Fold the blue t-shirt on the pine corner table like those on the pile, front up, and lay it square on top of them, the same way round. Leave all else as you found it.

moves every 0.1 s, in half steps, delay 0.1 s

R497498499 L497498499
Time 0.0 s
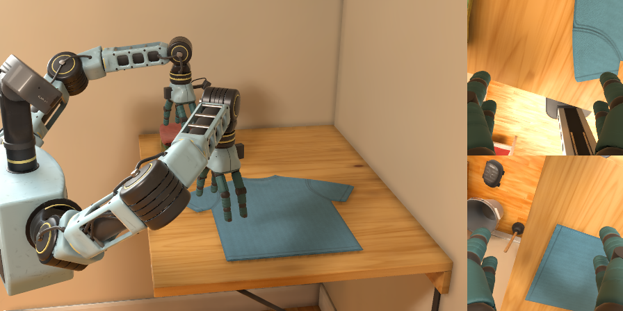C523 R497665572500600500450500587112t519434631i519566631m481566631r481434631e471627502 L467668690500600500550500413112t519566631i519434631m481434631r481566631e392627680

L494488506502500496500
L490470518505502490500
L485450531509502485500
L482436543510502479500
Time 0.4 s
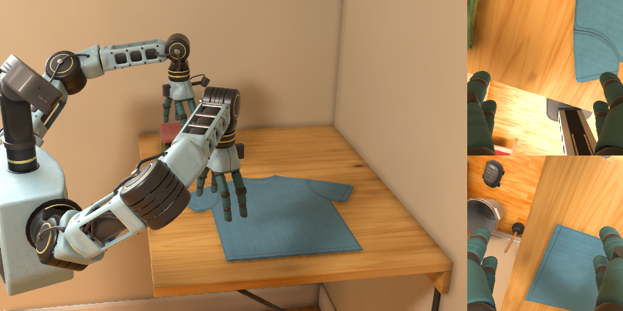C523 R497665572500600500450500587112t519434631i519566631m481566631r481434631e471627502 L467664692505600502549500413112t519566631i519434631m481434631r481566631e390626681

L480424549512502478500
L478418555514502474500
L475410560515504471500
R499500498 L474404562516504470500
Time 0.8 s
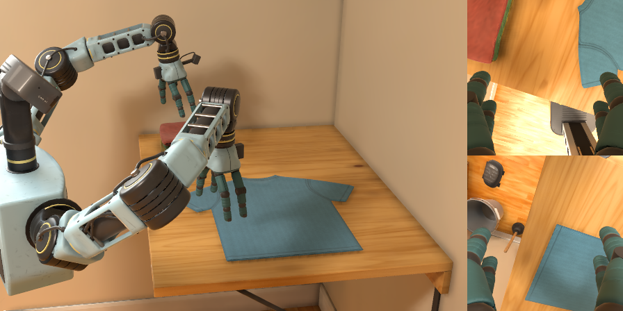C523 R497665572500600500450500587112t519434631i519566631m481566631r481434631e471627502 L464652700517598509548499412112t519566631i519434631m481434631r481566631e385624682

L473402565518504469500
L474400567518502469500e468486495
L473400568517502467500e472486494
L472400566517504467500
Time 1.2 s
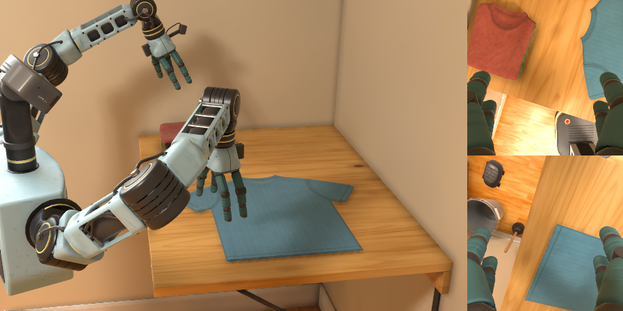C523 R497665572500600500450500587112t519434631i519566631m481566631r481434631e471627502 L460635712535592517546499411112t519566631i519434631m481434631r481566631e378622682

L473404565518504469500
L476406561518504469500
L478412558516502470500
L478418555516502473500
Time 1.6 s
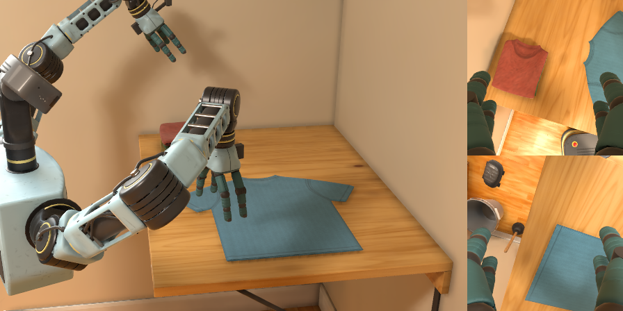C523 R497665572500600500450500587112t519434631i519566631m481566631r481434631e471627502 L456618724552582524543499410112t519566631i519434631m481434631r481566631e375620681

L481428548514502477500
L484438541513502480500
L488454529509500485500
hold
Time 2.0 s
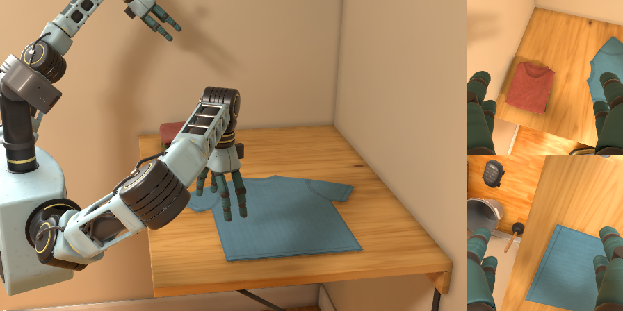C523 R497665572500600500450500587112t519434631i519566631m481566631r481434631e471627502 L453605732564572529542500409112t519566631i519434631m481434631r481566631e377619679

hold
hold
hold
hold
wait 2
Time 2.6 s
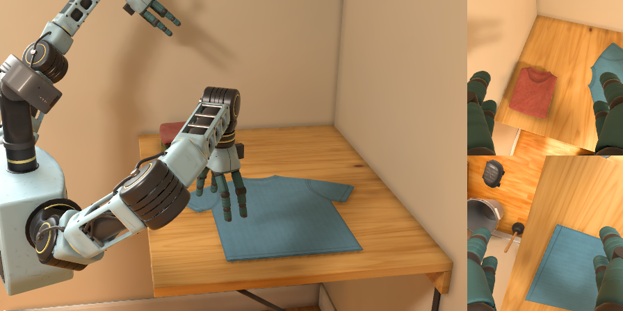C523 R497665572500600500450500587112t519434631i519566631m481566631r481434631e471627502 L453603734565570530542500409112t519566631i519434631m481434631r481566631e379619679

L498498497
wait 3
B500500498
B500500489
B500500474
B500500457
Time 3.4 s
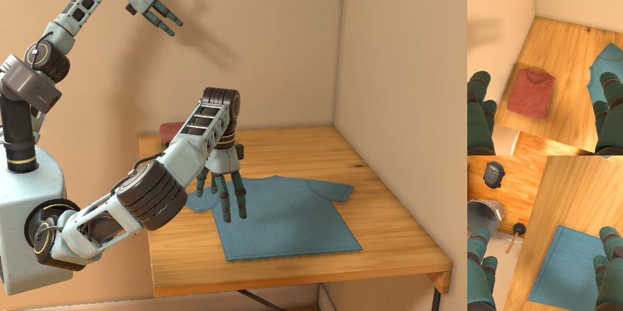C523 R497665568500600500453500588112t519434631i519566631m481566631r481434631e468627499 L458603731566570528539500408112t519566631i519434631m481434631r481566631e382619679

B500500443
B500500435
B500500434
B500500437
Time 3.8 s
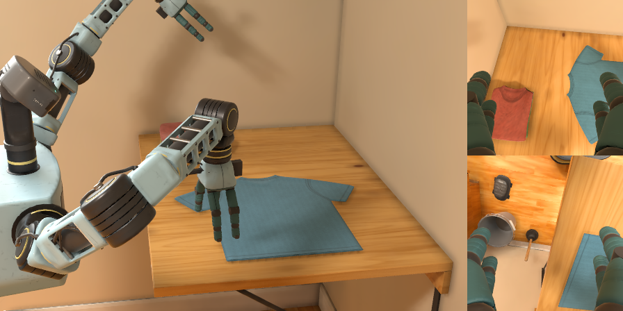C523 R495665549500600500468500595112t519434631i519566631m481566631r481434631e458627488 L483603716570570517524500403112t519566631i519434631m481434631r481566631e396619677

B500500446
B500500459
B500500476
hold
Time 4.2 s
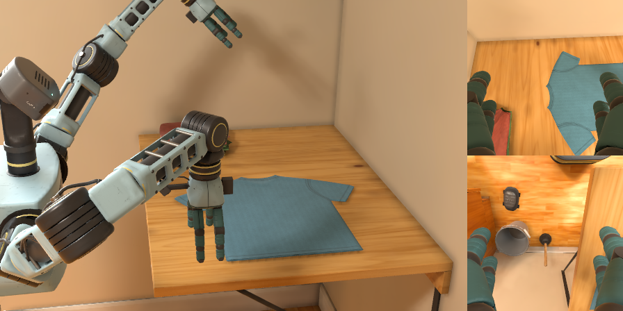C523 R490665532500600500482500598112t519434631i519566631m481566631r481434631e443627476 L502603700571570507510500400112t519566631i519434631m481434631r481566631e413619673

hold
hold
hold
hold
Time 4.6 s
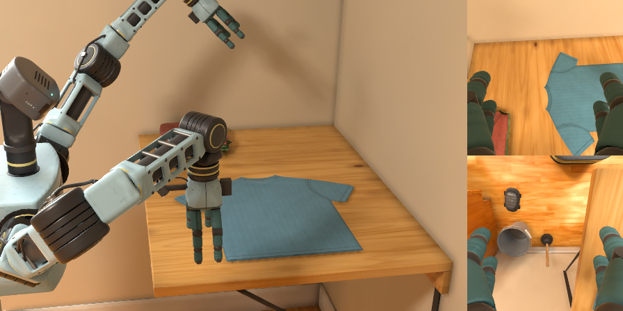C523 R490665532500600500482500598112t519434631i519566631m481566631r481434631e441627475 L503603699572570507509500400112t519566631i519434631m481434631r481566631e414619672

hold
B502507500
B507521500
B512536500
B515547500
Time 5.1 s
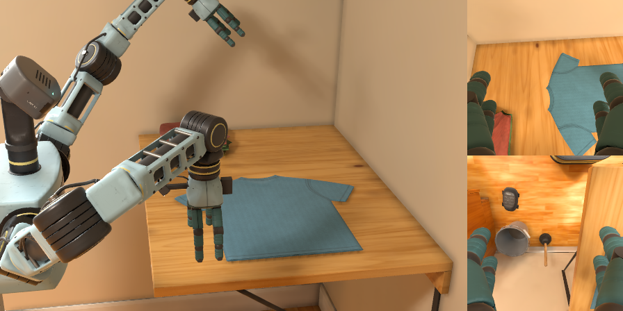C523 R491665536500600501482499598112t519434631i519566631m481566631r481434631e442627479 L504602703572569507509501400112t519566631i519434631m481434631r481566631e415619676

B516552501
B516550501
B514542500
B510530500
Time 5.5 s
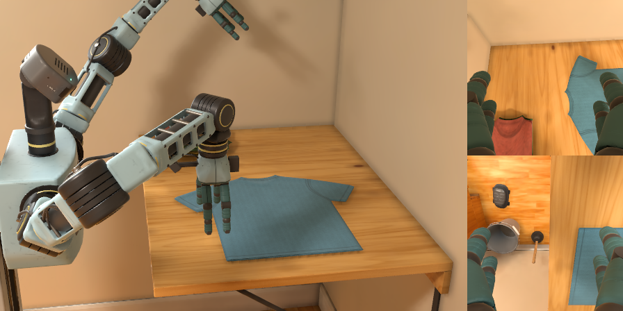C523 R494665561500600499482501598112t519434631i519566631m481566631r481434631e445627501 L506604728572570506509500400112t519566631i519434631m481434631r481566631e418619698

B505515500
hold
hold
hold
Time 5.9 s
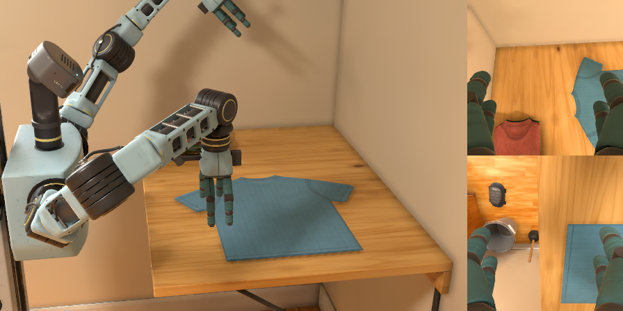C523 R495665566500600500482500598112t519434631i519566631m481566631r481434631e446627509 L507603733572570507509500400112t519566631i519434631m481434631r481566631e419619706

hold
hold
hold
hold
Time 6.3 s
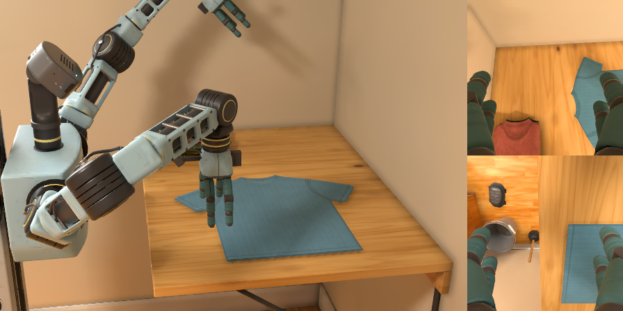C523 R495665566500600500482500598112t519434631i519566631m481566631r481434631e446627509 L507603734571570507509500400112t519566631i519434631m481434631r481566631e419619706

R499504503501500497500t500503500i500497500m500497500r500503500 L490512485501500502500t500497500i500503500m500503500r500497500
R501510509501500494500t500507502i500490503m500490503r500510503 L486530475499500503500t500493502i500511503m500511503r500489503
R502514513500500493500t500504500i500496500m500496500r500504500 L480548463499500506500t500496500i500504500m500504500r500496500
R503516515502500492500t500504499i500497499m500497499r500503499e508510497 L476556456497498507500t500496500i500504500m500504500r500496500
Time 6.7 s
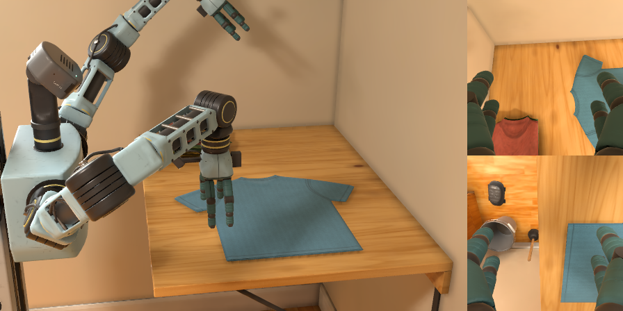C523 R495666567502600500482500598107t519438632i519561632m481561632r481439632e446627509 L506606731571570507510500400107t519562632i519439632m481439632r481561632e415620710

R504518514503500491500t500502499i500499499m500499499r500501499 L473562448498498508500t500498499r500499499e459536551
R505520516503500491500t500504499i500498499m500498499r500502499 L473564444498500508500t500497499i500502499m500502499r500498499e466540546
R505524518502500489500t500505500i500496500m500496500r500504500 L471570440498500508500t500496499i500503499m500503499r500497499e474542544
R506524520501500487500t500505500i500491500m500491500r500509500 L468574440498500508500t500495500i500509500m500509500r500491500e477542539
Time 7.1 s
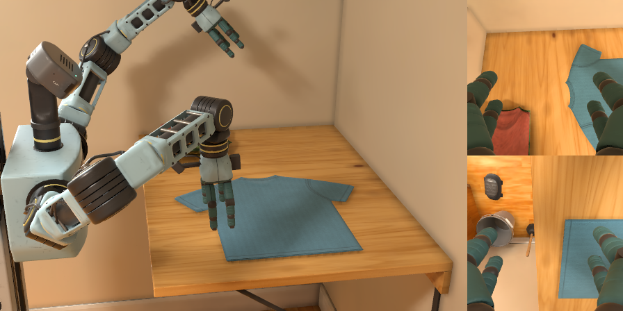C523 R496670570507600501482500598100t519442631i519559631m481559631r481441631e447628509 L502617722568573508511500401101t519558631i519441632m481441632r481558631e407625719

R505526523503500486500t500505500i500496500m500496500r500504500 L467580435497498509500t500495500i500504500m500504500r500496500e481540534
R507526522503500486500t500505500i500491500m500491500r500509500 L465582432498498511500t500494500i500505500m500505500r500495500
R507528522503500486500t500505500i500496500m500496500r500504500 L466586429496498512500t500495500i500504500m500504500r500496500
R507528522503500486500t500505500i500491500m500491500r500509500 L465588428497500514500t500495500i500509500m500509500r500491500
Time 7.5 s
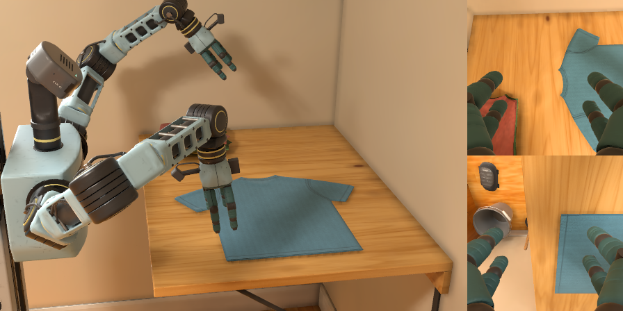C523 R498674574515599502482501598086t519449631i519551631m481551631r481449631e448629509 L497631711564576508512500401088t519552631i519447631m481447631r481552631e402632725

R508528523503500486500t500505500i500496500m500496500r500504500 L463590426497500514500t500494500i500504500m500504500r500496500
R506528524503500486500t500505500i500496500m500496500r500504500 L463592426499500513500t500495500i500509500m500509500r500491500
R506528524505500485500t500505500i500496500m500496500r500504500 L463594426498498511500t500495500i500504500m500504500r500496500
R506528524505500485500t500505500 L463594426496498512500t500495500i500509500m500509500r500491500e496510505
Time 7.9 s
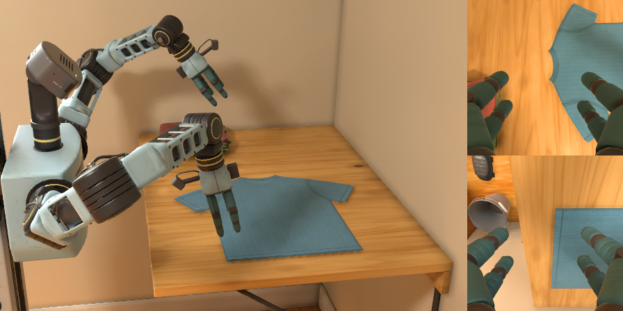C523 R500680579524597504483501598074t519455631i519545631m481545631r481455631e449629510 L490649697558581508513501401073t519545631i519456631m481456631r481544631e399638729

R508528523505500485500t500505500i500496500m500496500r500504500 L462592424496498512500t500495500i500504500m500504500r500496500
R508528523503500486500t500505500i500491500m500491500r500509500 L463590426497498514500t500495500i500504500m500504500r500496500
R506528524503500486500t500505500i500496500m500496500r500504500 L465588428499498513500t500495500i500504500m500504500r500496500
R506528524503500486500t500505500i500491499m500491499r500509499 L466586429498500511500t500495500i500504500m500504500r500496500
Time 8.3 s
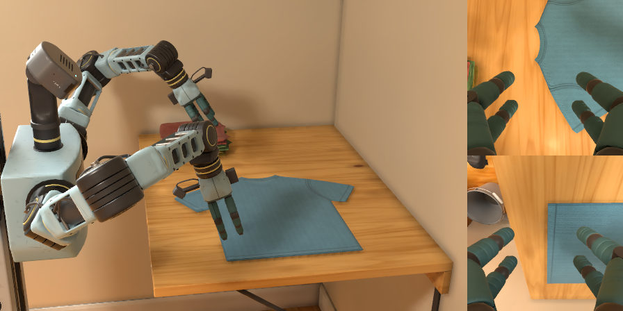C523 R502685582531595505483500599063t519460631i519540632m481540632r481460632e450629511 L485663686553584508515500401063t519540631i519460631m481460631r481540631e399638729

R507528522503500486500t500505500i500495499m500495499r500505499 L466584434498500511500t500495500i500505500m500505500r500495500
R506526520504500488500t500505500i500490500m500490500r500510500 L467580435497500509500t500495500i500510500m500510500r500490500e522488490
R506524520504500488500t500505500i500495500m500495500r500505500 L469576439497498509500t500495500i500505500m500505500r500495500
R506522520504500488500t500505500i500495500m500495500r500505500 L471570440497498509500t500495500i500505499m500505499r500495499
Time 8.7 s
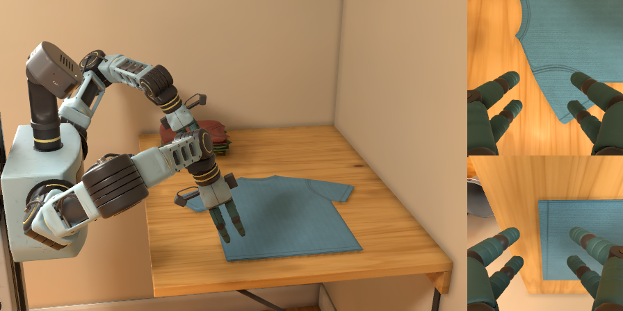C523 R503690587539592506483500599048t519467631i519531631m481531631r481469631e452628514 L479680673548588508516500401049t519533631i519468632m481468632r481532631e404637727

R505520518502500489500t500505500i500497500m500497500r500503500 L472566447498498508500t500495500i500504499m500504499r500496499
R504518517501500490500t500508498i500486497m500486497r500514497 L474560450498500508500t500493498i500513497m500513497r500487497
R504516514502500492500t500501500i500499500m500499500r500501500 L476554456t500498500i500502500m500502500r500498500
R503514512503500493500t500500501 L480546463499500506500t500490498i500514497m500514497r500486497
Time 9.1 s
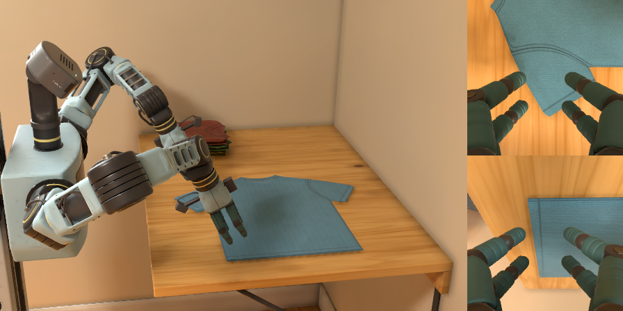C523 R505693590544589507483500599033t519474630i519523630m481523630r481477630e454628516 L474691664543590508517501401034t519527630i519476630m481476630r481524630e410634724

R500510507t500498501i500505501m500505501r500495501 L486530475t500502501i500496501m500496501r500504501
Lt500502501
hold
hold
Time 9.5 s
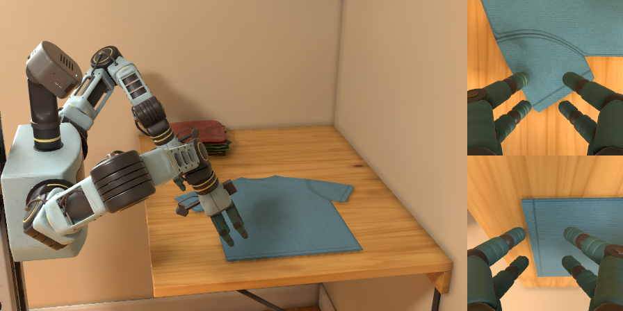C523 R505695591546588508483500599039t519472631i519527631m481527631r481473631e455628517 L473695661542590508517501401036t519527631i519475630m481475630r481525630e413633723

hold
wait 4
R499498498499500498500
hold
hold
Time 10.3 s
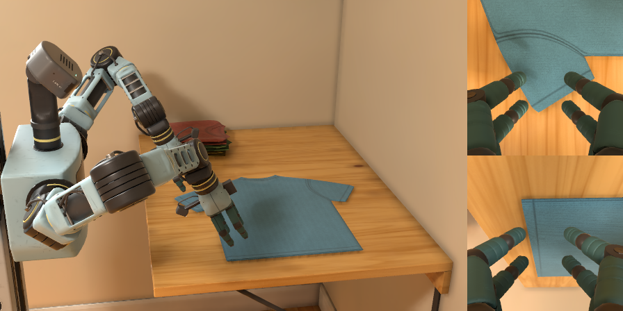C523 R505695591546588508483500599039t519472631i519528631m481528631r481472631e455628517 L473695661542590508517500401039t519528631i519472631m481472631r481528631e413633723

hold
R498508501 L499510498
R497520502t500501500i500499500m500499500r500501500 L501520497t500499500i500501500m500501500r500499500e507498496
R497532502t500504499i500494499m500494499r500506499 L504532495e513500494
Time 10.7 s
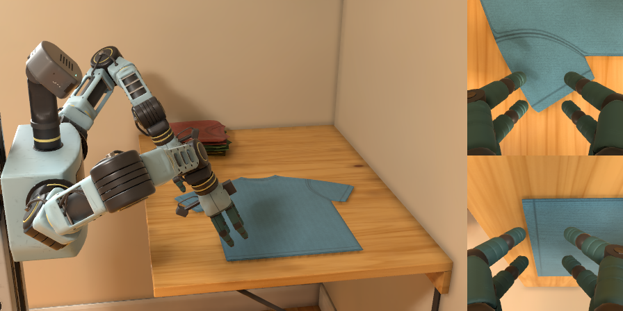C523 R505696591546588508483500599039t519472631i519528631m481528631r481472631e455628517 L473696661542590508517501401039t519528631i519472631m481472631r481528631e414633722

R497536502t500501500i500500501m500500501r500500501e519522500 L504536495e514502493
R497536502i500500501m500500501r500500501e522530497 L504536495
R497532502i500502501m500502501r500498501e521530496 L502532496
R498524501e517524496 L501524497
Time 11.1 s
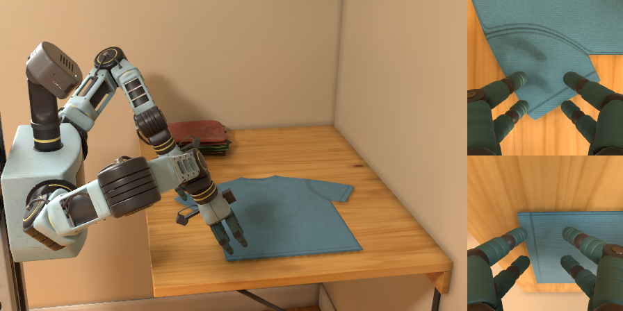C523 R505702592546588508483500599037t519473631i519527632m481527632r481473632e458632517 L474703660542591508517501401038t519527631i519473631m481473631r481527631e416634721

R498518501e512520497 L499516498
R498512501 L499512498
R497510499 L499510498
hold
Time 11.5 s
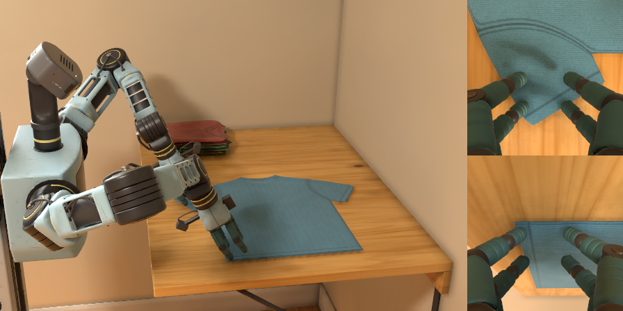C523 R505705592546588508483500599037t519473631i519527632m481527632r481473632e460635517 L474705660542590508517500401038t519527631i519473631m481473631r481526631e417634721

R499504498
Ri500500499 L498504501r500501501
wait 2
Rt500504499i500494499m500493498r500507498 Lt500497499i500504499m500504499r500497500
Rt500512497i500481495m500480494r500520494 Lt500488497i500517496m500517496r500484496
Rt500520493i500469488m500468487r500531487 Lt500479493i500530489m500530489r500471489
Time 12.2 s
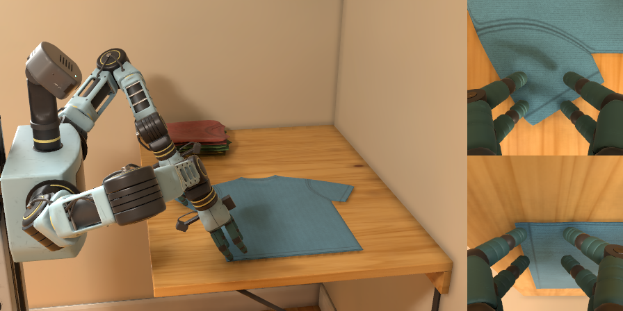C523 R505705592546588508483500599034t518475630i519525630m481524631r481476631e460635517 L474705660542590507517500401035t519525631i519475630m481475630r481526630e418635721

Rt500520493i500471487m500471487r500529487 Lt500477491i500533484m500533484r500466484
Rt500513496i500482493m500483493r500517493 Lt500506502i500492503m500492503r500508503
Rt500502501i500499502m500496500r500504500 L497498499500500500500m500484506r500517506
Rt500499503i500503504m500500502r500500502 Lt500513505m500481507r500520507
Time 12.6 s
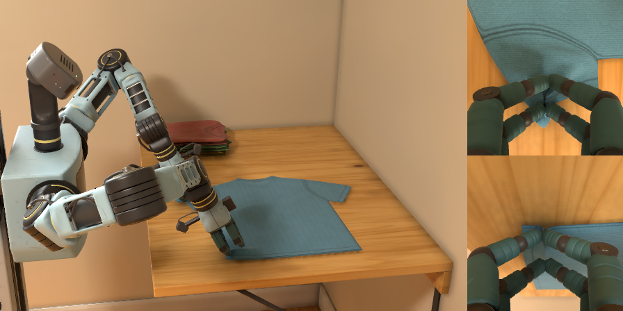C523 R505706592546588508483500599000t518490626i519504624m481505625r481494625e460635517 L474706660542591508517500401000t519509626i519497623m481492625r481508626e418635721

Ri500504503m500501502r500499502 Lt500505502r500513504
Rt500498502i500505503m500502502r500498502 Lm500490503r500510503
Ri500504503 Lm500492502
Ri500503502m500502501r500498501 Lm500497501r500503501
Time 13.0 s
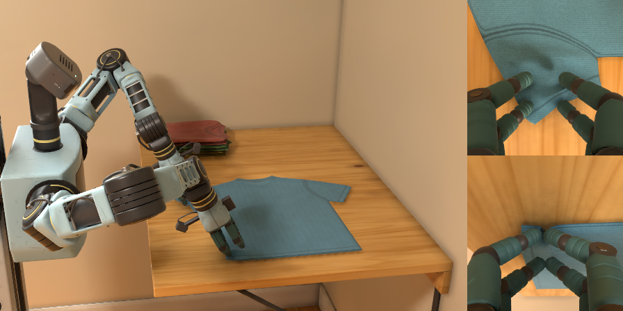C523 R505705592546588508483500599003t518489629i519508628m481508628r481492628e460635517 L474705660542591507517500401027t519522631i519479631m481478631r481523631e418634721

Rt500497501i500504502m500504502r500497502 Lt500494498i500509497m500510497r500490497
Rt500494502i500508502m500508502r500492502 Lt500486495i500521492m500524491r500477491
Rt500492502i500510502m500510502r500490502 Lt500479491i500532484m500534483r500465483
Ri500510502 Lt500482493i500526487r500471486
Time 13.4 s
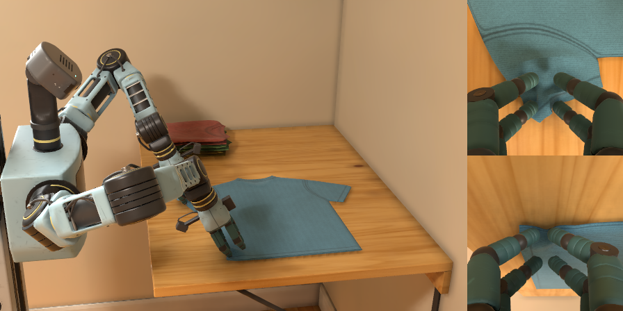C523 R505705592546588508483500599012t518485630i519513630m481514630r481486630e460635517 L474706660542591507517500401000t519509627i519495625m481492627r481509627e418635721

Rt501493501i500509502 Lt500510505i500485507m500487505r500512505
Rt501494501i500509501m500503500 Li500483507m500484505r500514505
Ri500508501 Lm500482505r500516505
Rt501495501i500507501m500501500r500499500 Lt500505501m500484504r500515504
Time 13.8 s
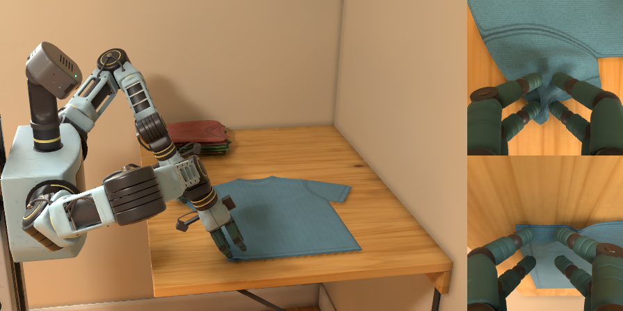C523 R505705592546588508483500599023t519481631i519520631m481519631r481481631e460635517 L474705660542591507517500401018t519518631i519484630m481482630r481517630e418635721

Rt500496501i500505501 Li500496501m500489503r500512503
hold
Rt500503499i500494499m500493498r500508498 Lt500498500i500501501m500500501r500501501
Rt500515494i500477491m500477490r500523490 Lt500493498i500509497m500510497r500490497
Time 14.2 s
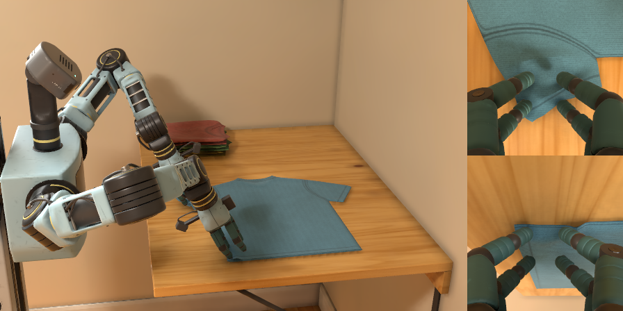C523 R505705592546588508483500599026t519480631i519522631m481519631r481481631e460635517 L474705660542591507517500401023t519520631i519481631m481477632r481522632e418634721

Rt500525488i500462480m500464479r500537479 Lt500485494i500522491m500525490r500475490
Rt500527485i500461474m500463474r500537474 Lt500478489i500533482m500537481r500463480
Rt500516493i500477486m500476486r500524485 Lt500504502i500494502m500498501r500502501
Rt500510497i500485493m500484492r500516492 Lm500490504r500510504
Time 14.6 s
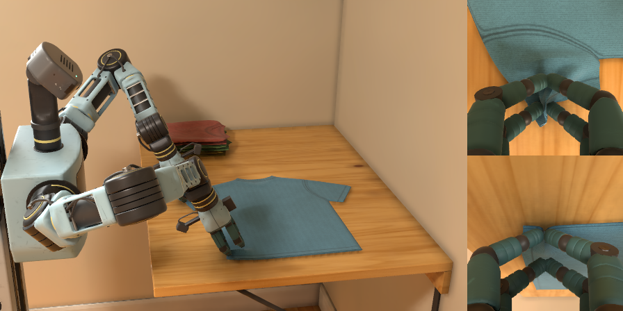C523 R505706592546588508483500599000t519491626i519506626m481505626r481496626e460635517 L474706660541591507517500401000t519507626i519497625m481491627r481508627e418635721

Rt500505500i500493498m500492498r500508498 Lm500488505r500512505
Rt500499502i500500501m500500501r500501501 Lt500501501i500499502m500498502r500502502
Ri500501501m500500501r500500501 Lt500494498i500510497m500508498r500492498
Rt500498501i500502501m500501501r500499501 Lt500488495i500520492m500518493r500483493
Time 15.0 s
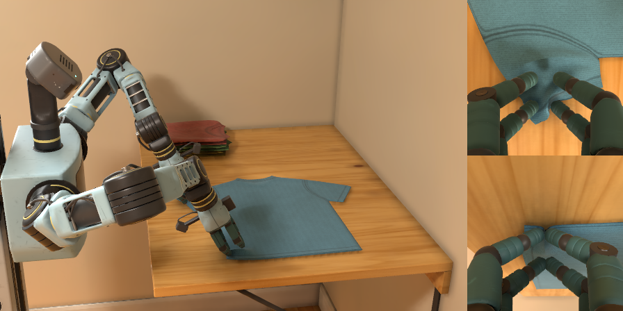C523 R505705592546588508483500599000t519491628i519508627m481507628r481494628e460635517 L474705660542591507517500401013t519515631i519486630m481485630r481514630e418635721

Rt500501501i500499501m500498500r500502500 Lt500482492i500527486m500527486r500473486
Rt500501500 Lt500482490i500527483m500527483r500472482
Rt500503499i500496499m500495498r500505498 Lt500487494i500518489m500523487r500477487
Rt500508497i500489495m500487494r500513494 Lt500481489i500527481m500532478r500468478
Rt500507497r500512494 Lt500478486i500530476m500535473r500464472
Ri500490496m500489495r500511495 Lt500477486i500531475m500536472
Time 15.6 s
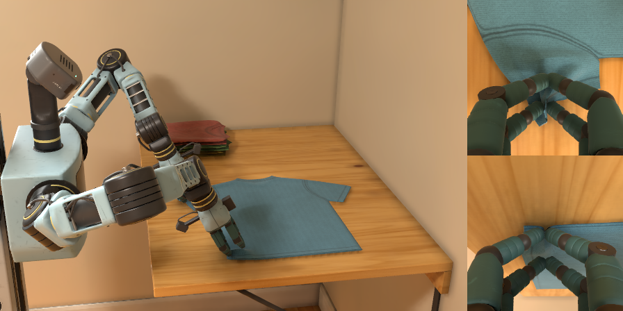C523 R505705592546588508483500599000t518492629i519507628m481506628r481495629e460635517 L474706660542591507517500401000t519507628i519498626m481492628r481508629e418635721

Rt500507497i500489495m500489495r500511494
Rt500506498i500492497m500491496r500509496 Lt500503504i500491505m500494503r500505503
Lt500497499i500506498m500510496r500490496
Rt500505498i500493497m500492496r500508496 Lt500485492i500521486m500526484r500474484
Rt500506498i500492497m500491496r500509496 Lt500478486i500531477m500534477r500466476
Rt500511495i500484492m500484492r500516491 Lt500481489i500528480m500532479r500468479
Rt500517491i500475485m500474484r500526484 Lt500477485i500533474m500537472r500463472
Rt500521488i500470480m500470479r500530479 Lt500476484i500533472m500538470r500462470
Rt500524485i500467475m500467475r500533474 Li500533472r500462469
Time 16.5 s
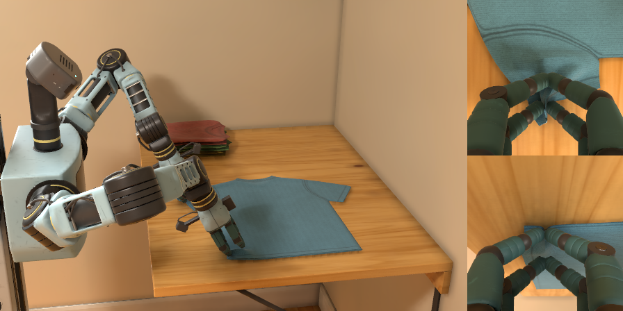C523 R505705592546588508483500599000t518492629i519507628m481505628r481495629e460635517 L474706660542591507517500401000t519507629i519498627m481492629r481508629e418635721

Rt500526483i500464472m500465471r500536470
Rt500524485i500467475m500467474r500534474
Rt500525484i500466473m500466472r500534472
Rt500526483i500465472m500465471r500535470
hold
hold
Rt500521487i500470478m500470478r500530477
Rt500516492i500477486m500477486r500524485
Rt500511495i500484492m500484492r500516491
Rm500484491
Rt500513494i500482490m500481489r500519489
Rt500516492i500477487m500477486r500523486
Rt500518490i500473483m500473482r500527482
Rt500521488i500470479m500470478r500530478
Rt500524485i500467475m500467474r500533474
Rt500526483i500464471m500464470r500536470
hold
hold
hold
hold
hold
hold
hold
hold
hold
Rt501523485i500467475m500467474r500533474
Rt501526483i500464471m500464470r500536470
Rt501524485i500466474m500466473r500534473
Rt500519489i500473482m500473481r500527481
Rt500517491i500476485m500476484r500524484
Rt501520489i500472481m500472480r500528480
Rt501522487i500468477m500468476r500532476
Rt501525484i500465473m500465472r500535472
Rt500526483i500464471m500464470r500536470
hold
Rt501524485i500467474m500466473r500534473
Rt501524484i500466473m500466472r500534472
Rt501524485i500466474m500466473r500534473
Rt501519489i500473482m500473481r500527481
Rt500513494i500480489m500480488r500520488
Ri500482490m500481489r500519489
Rt501515492i500477486m500477485r500523485
Rt501518490i500473483m500473482r500527482
Rt501521488i500470479m500470478r500530478
Rt500524485i500467474m500467473r500534473
Rt501526483i500464470m500464469r500536469
hold
hold
Ri500464471
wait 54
R500494500501500502500 L500490500
R500490500499500503500 L501478502
R503484501501500504500t501524485i500466474m500466473r500534473 L506466501498500501500
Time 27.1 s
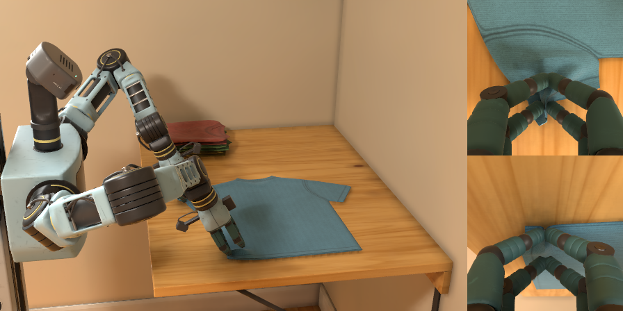C523 R505705592546589508483500599000t518493629i519507629m481505629r481496629e460635517 L474705660542591507517500401000t519507629i519498627m481492629r481508629e418635721

R503482501499500506500t500519490i500473482m500473481r500528481 L506460501499500503500
R506480501499500506500t500514493i500480489m500480488r500520488 L510456501t500501503i500498504m500496502r500504502
R507478503499500506500t501511495i500484492m500483491r500517491 L516454502
R508478502499500506500i500483491 L521454503499500503500t500500502
